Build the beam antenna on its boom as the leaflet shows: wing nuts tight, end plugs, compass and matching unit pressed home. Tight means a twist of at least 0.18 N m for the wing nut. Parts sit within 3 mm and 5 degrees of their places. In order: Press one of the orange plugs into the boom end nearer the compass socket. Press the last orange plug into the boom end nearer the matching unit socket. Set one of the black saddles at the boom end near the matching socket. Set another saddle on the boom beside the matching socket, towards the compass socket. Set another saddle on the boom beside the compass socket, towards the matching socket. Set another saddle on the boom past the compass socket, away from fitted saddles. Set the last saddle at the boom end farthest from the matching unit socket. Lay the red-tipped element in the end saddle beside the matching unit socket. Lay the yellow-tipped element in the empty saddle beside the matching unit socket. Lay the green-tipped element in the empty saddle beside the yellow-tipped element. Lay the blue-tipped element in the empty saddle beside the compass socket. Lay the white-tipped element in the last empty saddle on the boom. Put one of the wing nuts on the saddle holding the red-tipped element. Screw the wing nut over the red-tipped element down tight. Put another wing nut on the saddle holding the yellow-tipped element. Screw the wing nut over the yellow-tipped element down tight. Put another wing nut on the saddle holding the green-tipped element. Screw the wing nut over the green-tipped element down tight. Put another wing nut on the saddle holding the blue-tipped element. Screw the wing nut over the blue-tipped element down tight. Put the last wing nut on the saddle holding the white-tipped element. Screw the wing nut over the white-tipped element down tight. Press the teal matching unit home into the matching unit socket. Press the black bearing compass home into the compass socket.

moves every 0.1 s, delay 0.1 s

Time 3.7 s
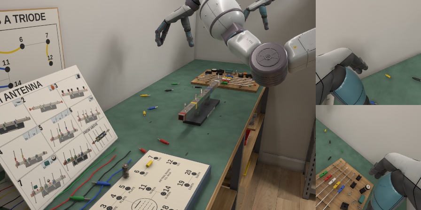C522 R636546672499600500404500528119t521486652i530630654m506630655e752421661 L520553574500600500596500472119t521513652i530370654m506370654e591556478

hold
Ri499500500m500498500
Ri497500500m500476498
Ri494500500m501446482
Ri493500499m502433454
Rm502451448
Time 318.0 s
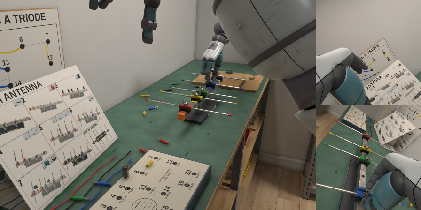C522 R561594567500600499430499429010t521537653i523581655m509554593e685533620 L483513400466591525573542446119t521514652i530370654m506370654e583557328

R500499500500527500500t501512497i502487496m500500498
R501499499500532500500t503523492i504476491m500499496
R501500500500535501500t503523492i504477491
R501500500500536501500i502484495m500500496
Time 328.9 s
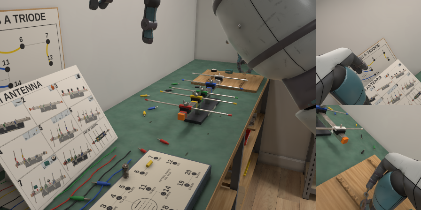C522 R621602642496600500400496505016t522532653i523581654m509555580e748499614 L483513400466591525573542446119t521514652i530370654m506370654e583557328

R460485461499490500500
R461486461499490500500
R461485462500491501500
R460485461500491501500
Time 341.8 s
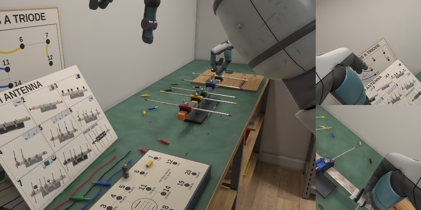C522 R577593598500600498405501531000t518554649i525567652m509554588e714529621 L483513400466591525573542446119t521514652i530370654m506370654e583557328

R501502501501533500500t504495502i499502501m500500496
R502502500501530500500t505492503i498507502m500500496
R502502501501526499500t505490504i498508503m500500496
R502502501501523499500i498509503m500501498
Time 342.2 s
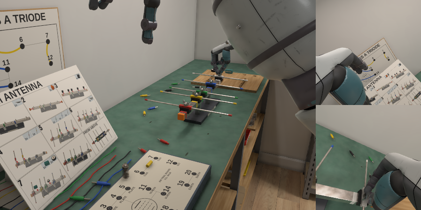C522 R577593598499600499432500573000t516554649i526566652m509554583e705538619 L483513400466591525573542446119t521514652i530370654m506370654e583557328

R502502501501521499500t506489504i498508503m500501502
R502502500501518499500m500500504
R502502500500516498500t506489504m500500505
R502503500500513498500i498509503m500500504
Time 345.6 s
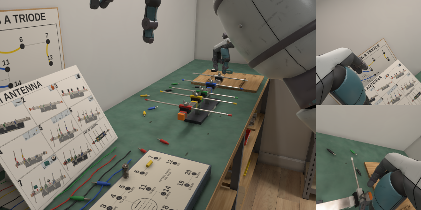C522 R578590599500600500457500590026t523525653i522589655m509554593e697543617 L484513400466591525573542446119t521514652i530370654m506370654e584557328

R514499537500509500500e517487504
R519506545500512500500e520487504
R520508549501514500500t499502500e520488503
R521511550501514500500
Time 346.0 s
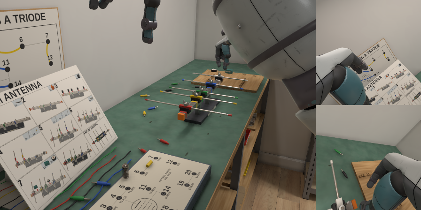C522 R584590615500600500470500595021t522529653i522586655m509554593e704538619 L484513401466591525573542446119t521514652i530370654m506370654e584557328

R519509550501514500500
R520510550501514500500
R520510550501513500500
R520510550501513500500
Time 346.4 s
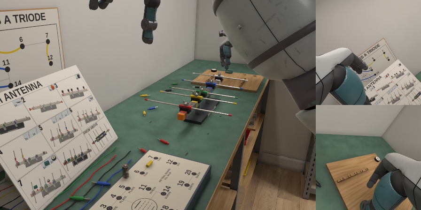C522 R592594636500600500489500599020t521530653i522586655m509554593e710535619 L483513400466591525573542446119t521514652i530370654m506370654e584557328

R520510550501514500500e507494501
R520510549502514500500
R520509550502513500500
R520510549501513500500
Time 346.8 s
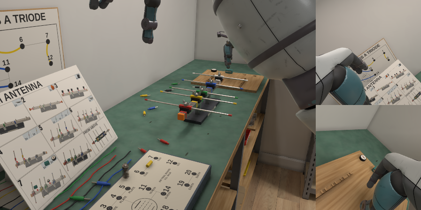C522 R601598657501600501509499600020t521530653i522586655m509554593e714533620 L484513400466591525573542446119t521514652i530370654m506370654e584557328

R520510550501514500500
R520511550502514500500
R519510549502513500500e493502501
R518510547502513500500e490502501
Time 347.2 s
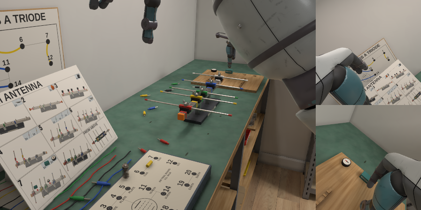C522 R609602677501600502528498596020t521530653i522586655m509554593e713534619 L484513400466591525573542446119t521514652i530370654m506370654e584557328

R517508544502512500500
R513506534501509500500
R509505522501506500500
R504503510
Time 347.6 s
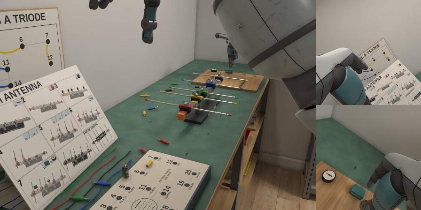C522 R616606694501600502542498591020t521530653i522586655m509554593e709535620 L483513401466591525573542446119t521514652i530370654m506370654e583557328

R501501503501501500500
hold
hold
hold
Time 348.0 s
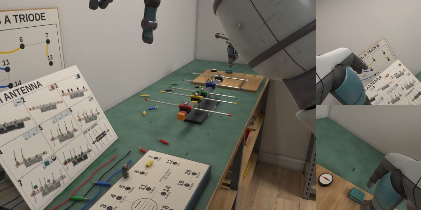C522 R616606696501600503544497590020t521530653i522586655m509554593e708536619 L484513400466591525573542446119t521514652i530370654m506370654e583557328

hold
R498504502
R496508505
R495515507
R496519508
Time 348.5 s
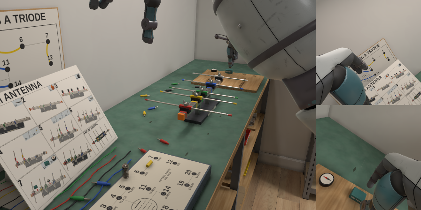C522 R616608696501600503544497590020t521530653i522586655m509554593e706537619 L484513400466591525573542446119t521514652i530370654m506370654e583557328

R497520505
R499517502
R500513500
R500509500
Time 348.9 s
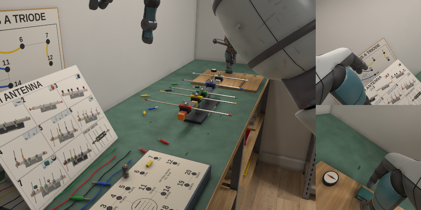C522 R614615699502600502544497590020t521530653i522586655m509554593e703540618 L483513401466591525573542446119t521514652i530370654m506370654e583557328

hold
R500501500
hold
hold
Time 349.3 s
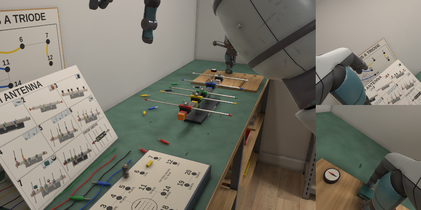C522 R614618698502600503544497590020t521530653i522586655m509554593e702541618 L483513400466591525573542446119t521514652i530370654m506370654e583557328

Rt500502500i500498500
Rt500505500i501495500
hold
Rt500505500i501495500
Rt500504500i500495500
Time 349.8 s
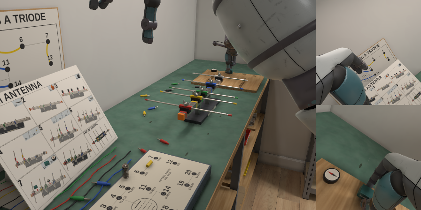C522 R614618698501600503544497590013t521535653i523582655m508554593e703541618 L483513400466591525573542446119t521514652i530370654m506370654e583557328

Rt500504500i500495500
Rt500503499i500496499
Rt501512496i502488496m500500497
Rt502520493i503480493m500499496
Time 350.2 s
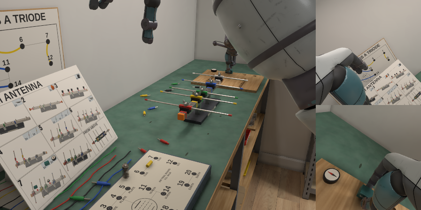C522 R615617698501600503544497590010t521536653i523579655m508554593e703541618 L484513400466591525573542446119t521514652i530370654m506370654e583557328

Rt502523493i503479493
R500499500i504479493m500500496
R500495500t503522493m500500496
R500490500m500500496
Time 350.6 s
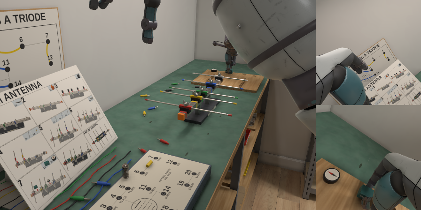C522 R615617698502600503544497590008t521538653i524578654m509554588e703541618 L483513400466591525573542446119t521514652i530370654m506370654e583557328

R499482498m500500496
R497476493500498500500e506488504
R493470483500495500500m500500496e510485504
R489467473500493499500e512485504
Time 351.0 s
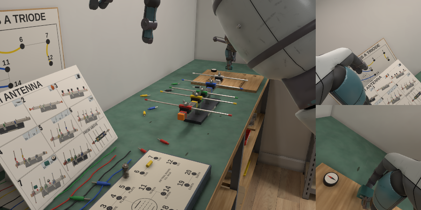C522 R614609697501600503542496591008t521538653i525578655m509554583e704539619 L483513401466591525573542446119t521514652i530370654m506370654e583557328

R485466464500491499500m500500497
R483466459499489500500
R481464457499488500500t504522493m500501498
R482465457499488500500
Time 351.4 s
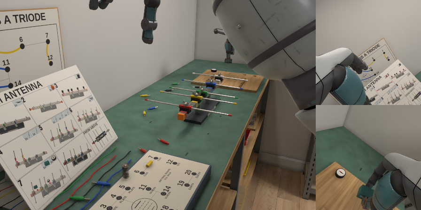C522 R607595682501600504529496595008t521538653i525578655m509554580e710533620 L483513400466591525573542446119t521514652i530370654m506370654e583557328

R481466457499488500500
R482468457499489499500e500491502
R480476454499489499500e497494502
R479484451499488500500
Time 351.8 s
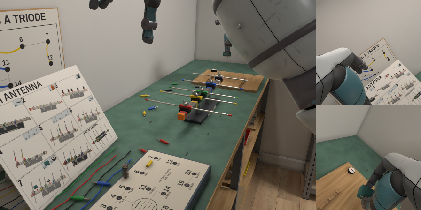C522 R600581664500600505514495599008t521538653i525578655m509555579e712529621 L484513400466591525573542446119t521514652i530370654m506370654e583557328

R478493448498488500500
R477497448499488500500
R476500447499488499500
R477501446499488499500e482509498
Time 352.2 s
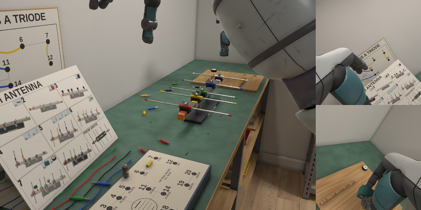C522 R590578643500600504496496600008t521538653i525578655m509555579e709531621 L484513400466591525573542446119t521514652i530370654m506370654e583557328

R477500446499489500500e481508498
R477500447499489500500t505522493m500501500e479510498
R477501447499488500500e476514497
R477500447499488500500e474514496
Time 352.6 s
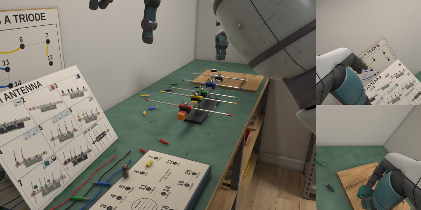C522 R581578620499600504480496598008t521538653i525578655m509556579e700535620 L484513400466591525573542446119t521514652i530370654m506370654e584557328

R477500446499488500500e472514494
R477500446500489500500e470514493
R477500447500489500500e468513492
R477500447499488500500e467513491
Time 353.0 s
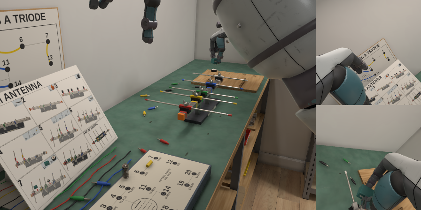C522 R571578598498600504464496593009t522538653i525578655m509556579e689541618 L484513400466591525573542446119t521514652i530370654m506370654e583557328

R477500447499488500500e466513490
R477500447500488500500e464513489
R477500447500489500500e463512487
R478501446499489500500e463511485
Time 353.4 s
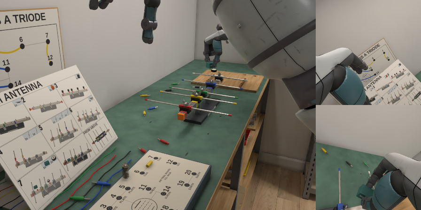C522 R562578576498600503448496586009t522538653i525578655m509556579e675546614 L483513400466591525573542446119t521514652i530370654m506370654e583557328

R477499446499488500500e463510484
R478500447500488500500e462510482
R477500447500488500500e462509481
R477500447499488500500e462507480
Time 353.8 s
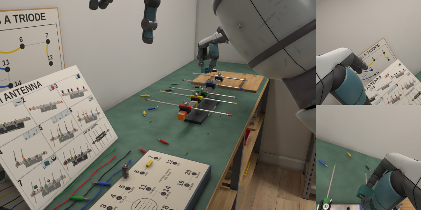C522 R552578554498600503435496576009t522538653i525578655m509556579e658550607 L483513400466591525573542446119t521514652i530370654m506370654e583557328

R477500447499488500500e463506478
R478500447499489500500e463506476
R478500447500489501500e464504475
R478502447500488501500e466504475
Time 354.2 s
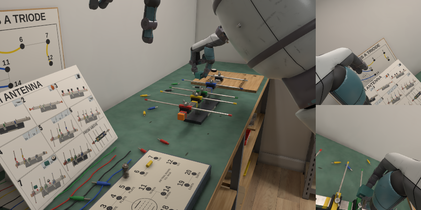C522 R543578531498600502423497564009t522538653i525578655m509556579e642553598 L483513400466591525573542446119t521514652i530370654m506370654e583557328

R479509452500488500500e472506476
R482518458499489500500e480509479
R487529467499490500500t505522493i502479493e491513485
R491535477499491501500e500514490
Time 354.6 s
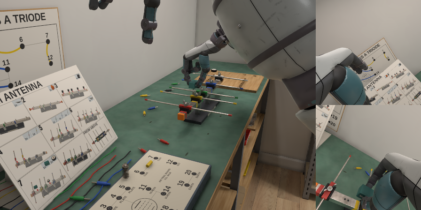C522 R535583512498600502414497551009t522538653i525578655m509556579e630555587 L483513400466591525573542446119t521514652i530370654m506370654e583557328

R495530488499494501500
R498518495
R500508499
hold
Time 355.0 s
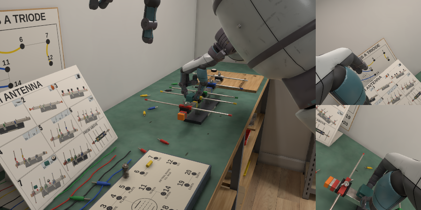C522 R533593507497600501410497544009t524538653i523578654m509556579e630560584 L484513401466591525573542446119t521514652i530370654m506370654e583557328

hold
hold
R500503501500499500500
R500506502500498500500
R500507502
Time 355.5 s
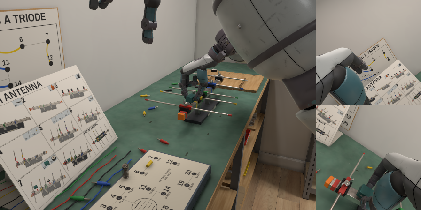C522 R533594507497600501410497544009t524538653i523578654m509556579e631560584 L483513400466591525573542446119t521514652i530370654m506370654e584557328

R500506501
R500506500t502522493
R500508500
R500508500
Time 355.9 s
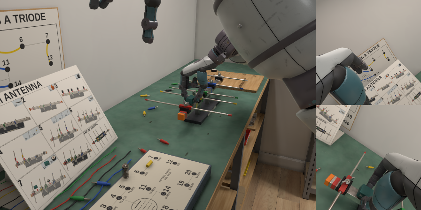C522 R533595507497600501410497543009t523538653i523578654m509556579e632561585 L484513400466591525573542446119t521514652i530370654m506370654e584557328

hold
hold
hold
R500507501t504524492i504476491
R500509501t504525492
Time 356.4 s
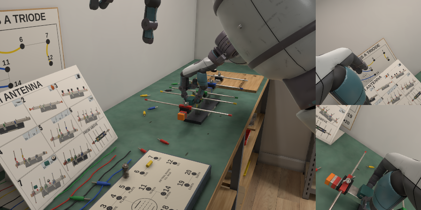C522 R533596507497600501410496543009t522538653i523578654m509556579e632562585 L484513400466591525573542446119t521514652i530370654m506370654e584557328

R500512501
R500513500
hold
hold
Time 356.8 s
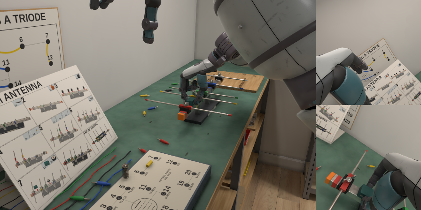C522 R533598507496600501410496543008t522538653i523578654m509556579e632562584 L484513400466591525573542446119t521514652i530370654m506370654e584557328

R500504500
R500501500
R500500500
hold
